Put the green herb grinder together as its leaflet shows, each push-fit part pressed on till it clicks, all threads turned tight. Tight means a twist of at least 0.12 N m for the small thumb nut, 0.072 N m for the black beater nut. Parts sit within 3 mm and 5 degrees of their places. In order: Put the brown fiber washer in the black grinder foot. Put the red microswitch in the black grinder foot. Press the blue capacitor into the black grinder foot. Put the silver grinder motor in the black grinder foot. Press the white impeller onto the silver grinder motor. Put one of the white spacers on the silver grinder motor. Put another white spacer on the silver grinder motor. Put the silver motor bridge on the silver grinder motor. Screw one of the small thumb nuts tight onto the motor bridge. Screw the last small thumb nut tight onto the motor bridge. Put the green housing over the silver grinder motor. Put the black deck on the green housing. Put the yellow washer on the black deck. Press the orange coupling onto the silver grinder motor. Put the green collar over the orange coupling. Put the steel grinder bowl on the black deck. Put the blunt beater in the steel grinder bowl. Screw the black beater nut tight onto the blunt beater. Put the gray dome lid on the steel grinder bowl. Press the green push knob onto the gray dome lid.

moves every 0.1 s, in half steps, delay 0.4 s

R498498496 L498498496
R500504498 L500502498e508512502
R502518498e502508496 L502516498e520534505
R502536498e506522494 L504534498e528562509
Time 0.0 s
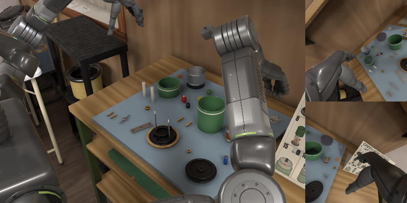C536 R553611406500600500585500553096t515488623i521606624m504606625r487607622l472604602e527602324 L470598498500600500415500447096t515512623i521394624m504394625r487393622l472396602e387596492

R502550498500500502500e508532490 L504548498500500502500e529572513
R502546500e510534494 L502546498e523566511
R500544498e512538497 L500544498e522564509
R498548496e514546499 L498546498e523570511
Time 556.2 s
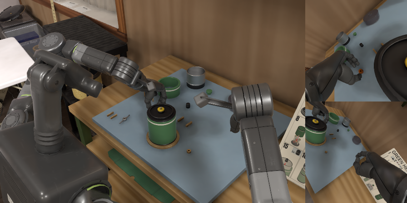C536 R544637398499600500534501594000t533578595i529609621m505540564r490538559l478537554e535627307 L490670481500600500426500433028t514474624i523432625m506432625r490460566l479461560e403618505

L498498500
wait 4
L498502500
L498506500
L496510500
L496510500e502498498
L498510500
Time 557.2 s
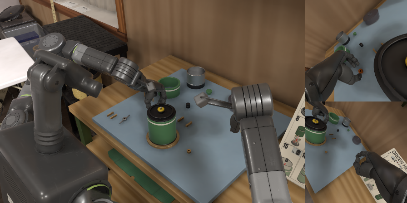C536 R544637398499600500534501594000t533578595i529609621m505540564r490538559l478537554e535627307 L490671481500600500426500433028t514474624i523432625m506432625r490460566l479461560e403619506

L498510500
L498510500
L498508500
L498506500
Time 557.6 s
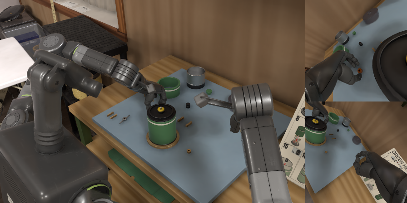C536 R544637398499600500534501594000t533578595i529609621m505540564r490538559l478537554e534627307 L490673481500600500426500433028t514474624i523432625m506432625r490460566l479461560e403619506

L496504500
L496502500
L498502500
L498502500
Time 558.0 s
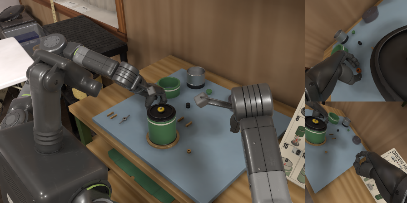C536 R544637398499600500534501594000t533578595i529609621m505540564r490538559l478537554e535627307 L490675481500600500426500433028t514474624i523432625m506432625r490460566l479461560e404620506

L498502500
L498498500t501500500
hold
Lt501501500
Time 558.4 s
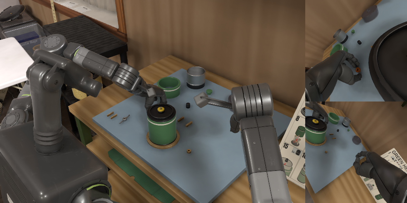C536 R544637398499600500534501594000t533578595i529609621m505540564r490538559l478537554e534627307 L490676481500600500426500433028t514474624i523432625m506432625r490460566l479461560e404620506

hold
Li501499500
Lt501500500
Lt501498500i500503500m500502500
Lt500496500i500505500m500504500
Lt500496500i500505500m500505500
Lt500496500i500506500m500505500
Lt500496500i500505500m500505500
Lt500496500i500506500m500505500
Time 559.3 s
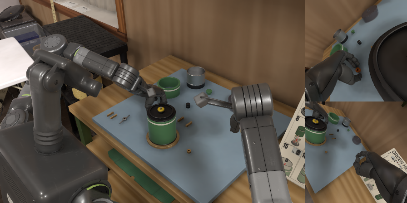C536 R544637398499600500534501594000t533578595i529609621m505540564r490538559l478537554e535627307 L490676481500600500426500433026t515474624i524433626m506433625r490460566l479461560e404620506

Lt500496500i500506500m500505500
Lt500496500i500506500m500505500
Lt500501500i499507500m500499500
Lt500496499i499503499m500502499
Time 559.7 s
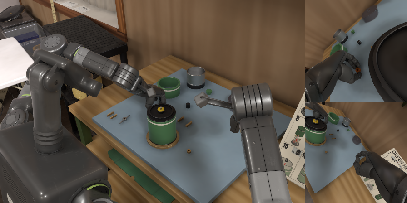C536 R544637398499600500534501594000t533578595i529609621m505540564r490538559l478537554e535627307 L490676481500600500426500433015t515469624i524440626m506439625r490460566l479461560e404620506

Lt500489497i498505497m500504498r500500498l500500498
Lt501485495i498506496m500507497r500500497l501500497
Lt502487496i499505497m500505498r500500497
Lt502489497r500500497l501499497
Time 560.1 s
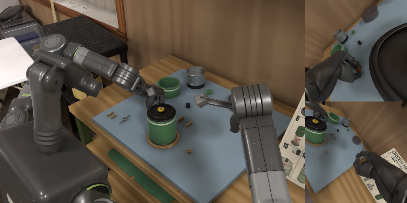C536 R544637398499600500534501594000t533578595i529609621m505540564r490538559l478537554e535627307 L490676481500600500426500433012t515469625i524445627m506441626r490460566l479461560e404620506

Lt501490497r500500497
Lt501488497r500500497l500500498
Li498507497m500506497r500500497l500500498
Ll500500498
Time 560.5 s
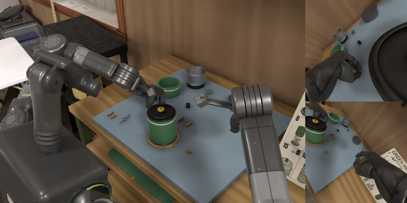C536 R544637398499600500534501594000t533578595i529609621m505540564r490538559l478537554e535627307 L490676481500600500426500433010t515467624i524444626m506442625r490460563l479460556e404620506

L498496500r500499497l500499498
L498492500
L498486500
L498482500i499506498m499505498r499499499l500499498
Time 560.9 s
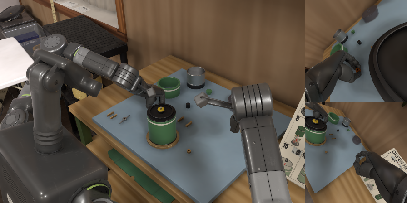C536 R544637398499600500534501594000t533578595i529609621m505540564r490538559l478537554e535627307 L490676481500600500426500433010t515467624i524444626m507442625r490460559l479460554e404620506

L498478500
L496474500
L498454494500506500500r500499499
L499426486500516500500
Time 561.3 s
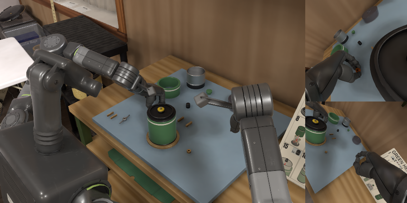C536 R544637398499600500534501594000t533578595i529609621m505540564r490538559l478537554e535627307 L490674481500600500426500433010t515468625i524444626m506442625r490459557l478459552e404619506

L503402470500524500500e495462486
L504398450500528500500e503454480
L509406432500528500500e517452475
L510414418500530500500
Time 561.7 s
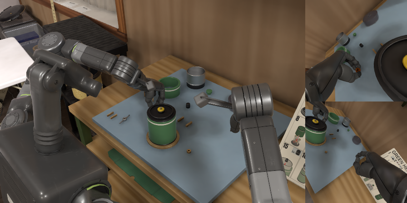C536 R544637398499600500534501594000t533578595i529609621m505540564r490538559l478537554e535627307 L490667480500600500424500435009t515467624i524444626m506442625r490458556l478458551e403618505

L512428412500530500500
L510442412500530500500
L510462422500530500500
L507482438498532500500
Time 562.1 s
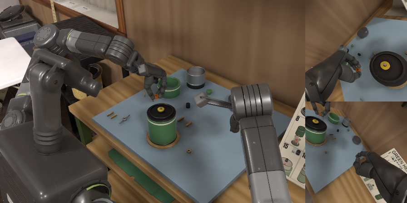C536 R544637398499600500534501594000t533578595i529609621m505540564r490538559l478537554e535627307 L492646467500600500412500453009t515467624i524444626m506442625r490458556l478458551e405607500

L504502460498526500500
L499518480498518500500
L496518494
L496510500
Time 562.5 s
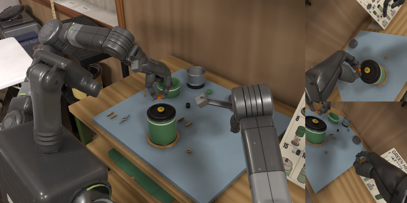C536 R544637398499600500534501594000t533578595i529609621m505540564r490538559l478537554e535627307 L495637451500600500404500473009t515467624i524444626m506442625r490458556l478458551e412603496

L498500500500502498500
hold
L498498500500500500500
hold
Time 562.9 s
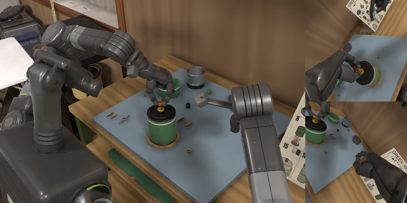C536 R544637398499600500534501594000t533578595i529609621m505540564r490538559l478537554e535627307 L495640448500600500402500481009t515467624i524444626m506442625r490458556l478458551e413605497

hold
L496498500
hold
hold
hold
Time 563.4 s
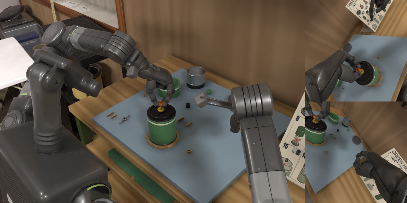C536 R544637398499600500534501594000t533578595i529609621m505540564r490538559l478537554e535627307 L495641448500600500402500482009t515467624i524444626m506442625r490458556l478458551e413605497

L496500502
L496504502
L496506502
L496506500
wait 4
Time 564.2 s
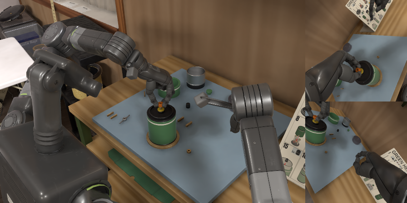C536 R544637398499600500534501594000t533578595i529609621m505540564r490538559l478537554e535627307 L495642448500600500402500482009t515467624i524444626m506442625r490458556l478458551e413606497

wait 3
L498498502
hold
hold
L498500500
L498502500
L498504500
Le498496498
L496502500t500489496i499505498m500504498r500499500
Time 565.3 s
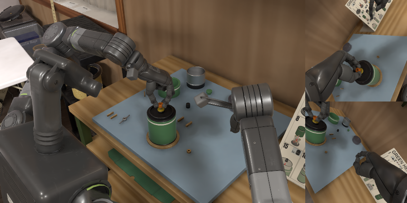C536 R544637398499600500534501594000t533578595i529609621m505540564r490538559l478537554e535627307 L495642448500600500402500482009t515467624i524444626m506442625r490458556l478458551e413606497

L496502500i498506498
L496504500t500487496m500505498
Lt501486496i498507498m500507498
Li498508497
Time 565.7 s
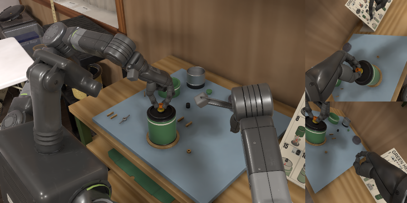C536 R544637398499600500534501594000t533578595i529609621m505540564r490538559l478537554e535627307 L495643448500600500402500482009t515467624i524444626m506442625r490458556l478458551e413606497

Lm500507497
hold
hold
R475496511506494498500
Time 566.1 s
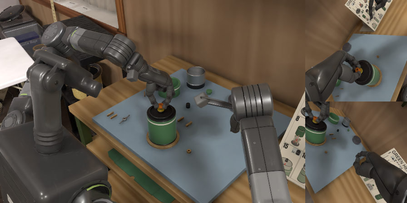C536 R544637398499600500534501594000t533578595i529609621m505540564r490538559l478537554e535627307 L495643448500600500402500482009t515466624i524444626m506441625r490457556l478458551e413606497

R451496522512488499500
R428496531518482497500
R418496536522478495500
R408496540526474495500
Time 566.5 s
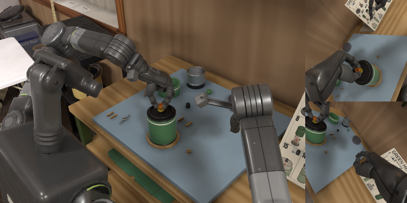C536 R544637398499600500534500594000t533578595i529609621m505540564r490538559l478537554e535627307 L495643448500600500402500482009t515467624i524444626m506442625r490457556l478458551e413606497

R404496541526474497500e498500496
R404496541526474497500
R406496543526476497500
R410502548524478497500
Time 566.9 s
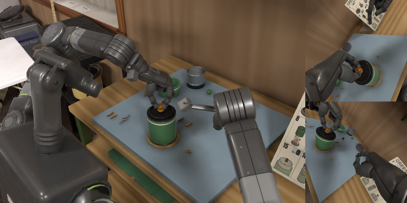C536 R530637405501599513521487597000t533578595i529609621m505540564r490538559l478537554e534629307 L495643448500600500402500482009t515467624i524444626m506442625r490457556l478458551e413606497

R417510552518482499500
R437518555510488498500
R457524554504496500500e517478555
R476526545e514484543
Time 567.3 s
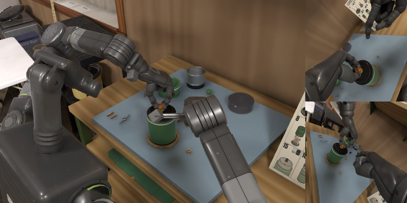C536 R513636413500596529505471596000t533578595i529609621m505540564r490538559l478537554e535628307 L495643448500600500402500482009t515467624i524444626m506442625r490457556l478458551e413606497

R488522533e511492529
R495512518
R498502506
hold
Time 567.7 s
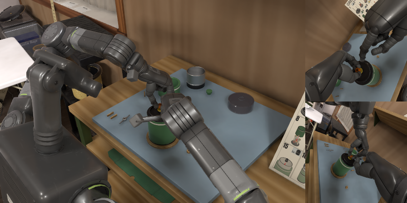C536 R500641425498593536497463593000t533578595i529609621m505540564r490538559l478537554e539624319 L495643448500600500402500482009t515467624i524444626m506442625r490457556l478458551e413605497

hold
hold
hold
hold
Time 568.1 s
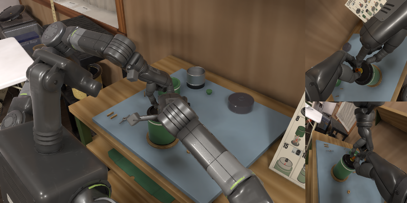C536 R499643429498593537497463593000t533578595i529609621m505540564r490538559l478537554e540624322 L495643448500600500402500482009t515467624i524444626m506442625r490457556l478458551e413605497

R498498502
R498500506
R498504510
R498506510
R498506510
R498504510
R498504510
R498504510
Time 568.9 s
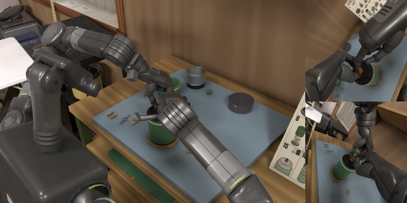C536 R499644430498593537497463593000t533578595i529609621m505540564r490538559l478537554e540624323 L495643448500600500402500482009t515467624i524444626m506442625r490457556l478458551e413605497

R498504508
R496504508 Lt502485495
R496504506
R498502506
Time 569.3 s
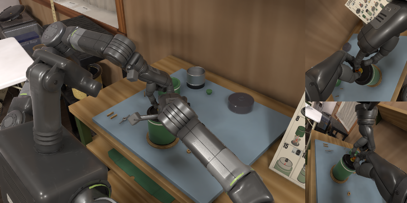C536 R499645432498593537497463593000t533578595i529609621m505540564r490538559l478537554e541624325 L495643448500600500402500482009t515467624i524444626m506442625r490457556l478458551e413605497

R498502504
R498502502
R496504500
hold
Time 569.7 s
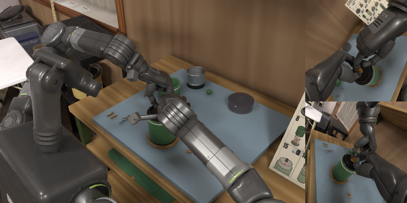C536 R499646433498593537497463593000t533578595i529609621m505540564r490538559l478537554e541624326 L495643448500600500402500482009t515467624i524444626m506442625r490457556l478458551e413605497

R498502500
R498502500i500500501
R498502500
hold
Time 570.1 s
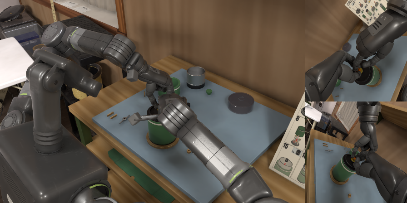C536 R499647434498593537497463593000t533578595i529609621m505540564r490538559l478537554e541624327 L495643448500600500402500482009t515467624i524444626m506442625r490457556l478458551e413605497

hold
hold
R498500500
hold
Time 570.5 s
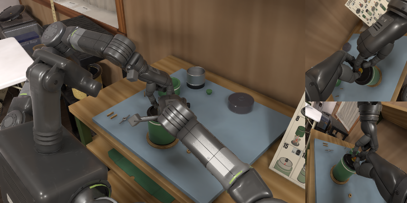C536 R499648434498593537497463593000t533578595i529611621m505540564r490538559l478537554e541624327 L495643448500600500402500482009t515467624i524444626m506442625r490457556l478458551e413605497

R498502500
hold
R498500500
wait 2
R498502500
R498504500
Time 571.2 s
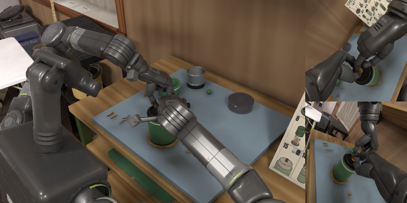C536 R499648434498593537497463593000t533578595i529612621m505540564r490538559l478537554e541625327 L495643448500600500402500482009t515467624i524444626m506442625r490457556l478458551e413605497

R498504500i500497501
R498506500
R498506500
R498508500i499495501
Ri499494502
R498508502i499492502
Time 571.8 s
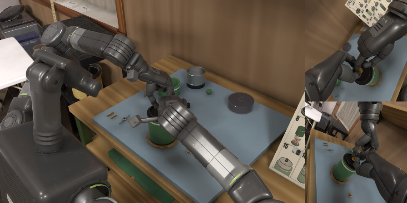C536 R499649434498593537497462593000t533578595i529612621m505540564r490538559l478537554e542625326 L495643448500600500402500482009t515467624i524444626m506442625r490457556l478458551e413606497

Ri499493502
hold
Ri499495502
Ri499494503
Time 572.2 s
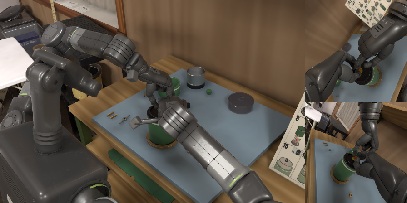C536 R499649434498592538497462592000t533578595i529613620m505540564r490538559l478537554e542626326 L495643448500600500402500482009t515466624i524444626m506442625r490457556l478458551e413606497

Ri499493503
R498506500i499492504
R498510500i499491504
R498512500i499490504 L498502500
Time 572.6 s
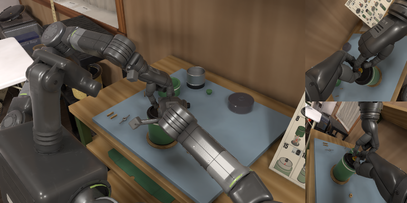C536 R499650434498592538497462592000t533578595i529613619m505540564r490538559l478537554e542626326 L495643448500600500402500482009t515466624i524444626m506442625r490457556l478458551e413606497

R498514500i499488505
R496516500i499487505
R496518502i498486505
R496520502 L498502500
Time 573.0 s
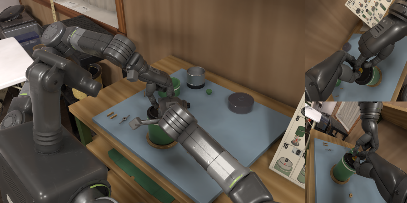C536 R499650434498592539497461592000t533578595i529614619m505540564r490538559l478537554e542626326 L495643448500600500402500482009t515466624i524444626m506441625r490457556l478458551e413606497

R498522502i498484506
R498522500i499483506 L498502500
R498522500
R498522502i499481506
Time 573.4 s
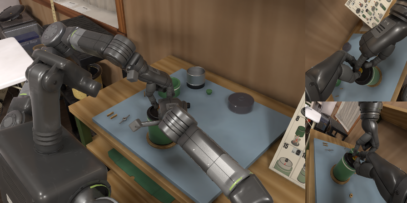C536 R499650434498592540497460592000t533578595i529615619m505540564r490538559l478537554e542627326 L495643448500600500402500482009t515466624i524444626m506441625r490457556l478458551e413606497

R498522502i498480507 Lt502486496i499507498m500508497
Ri498479507
Ri498477507
Ri498476507
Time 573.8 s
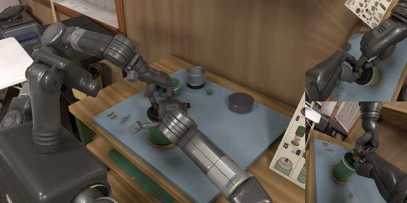C536 R499651434497591541497459591000t533578595i529616619m505540564r490538559l478537554e542628325 L495644448500600500402500482009t515466624i524444626m506441626r490457556l478458551e413606497

Ri498475507
R498524502i498475507
R498526502i498475507 L498502500
R498528500i497474507
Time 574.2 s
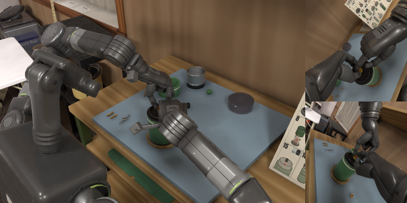C536 R499651434497591542497458591000t533578595i529616619m505540564r490538559l478537554e542628325 L495644448500600500402500482009t515466624i524444626m506441626r490457556l478458551e413606497

R498530500i497473507
R498532500i497472507
R498534500 L500502502
R498534500i497471507 L500502502
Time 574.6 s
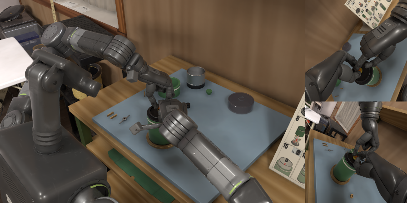C536 R499651434497591542497458591000t533578595i530615619m505540564r490538559l478537554e542628325 L495644448500600500402500482009t515466624i524444626m506441626r490457556l478458551e413606498

R498532502
R498532502i496467508
Ri496466508
Ri496465508
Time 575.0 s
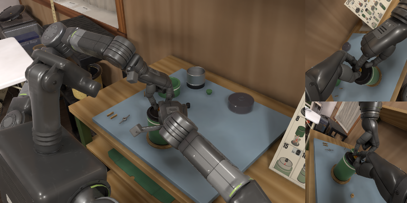C536 R499652434497590543497457590000t533578595i530615619m505540564r490538559l478537554e542629324 L495644448500600500402500482009t515466624i524444626m506441626r490457556l478458551e413606498

Ri496464508
Ri496463508
R498526502
R498520502
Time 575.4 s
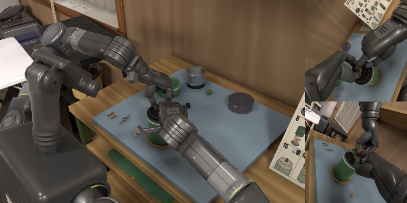C536 R499653433497590544497456590000t533578595i530616619m505540564r490538559l478537554e542630324 L495644448500600500402500482009t515466624i524444626m506441626r490457556l478458551e413606498

R496510504484500497500i496465507
R496502502i495465507e501476520
R496496502i495466506e497472516
R498492500i496468505e497476514
R498490498 L498498502
R498490494
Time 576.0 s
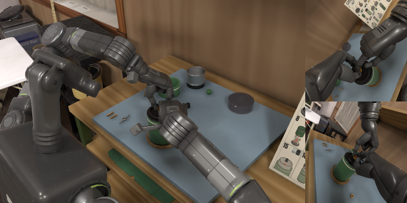C536 R499651434497590542497457590000t533578595i529611621m505540564r490538559l478537554e542629324 L495644448500600500402500482009t516466624i525443626m506442626r490457556l478458551e413606498

R498492490i497477502
R499494486i498486501
R499488478i499491501
R498472468i502517498
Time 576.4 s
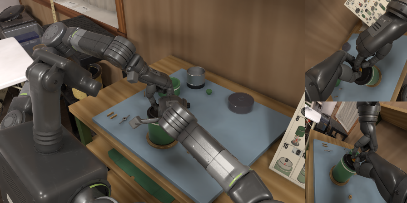C536 R499648435498592539497461592000t533578595i528599624m505540564r490538559l478537554e542625326 L495644448500600500402500482009t517466624i525443626m506442626r490457556l478458551e413606497

R504462452i503523496
R515456439
R537460432494506502500i501510497
R561472435486514503500
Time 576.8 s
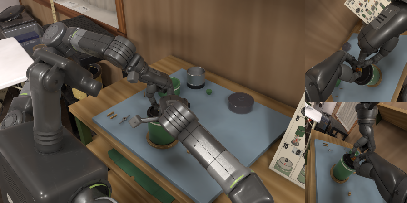C536 R499645430498593537497463593000t533577595i526589626m505540564r490538559l478537554e540624322 L495644449500600500402500482009t517466624i525443626m506442626r490457556l478458551e413606498

R583482444478520503500
R592492452474524503500i500501500
R594498457472526503500e493498488
R596500455472526505500e494496492
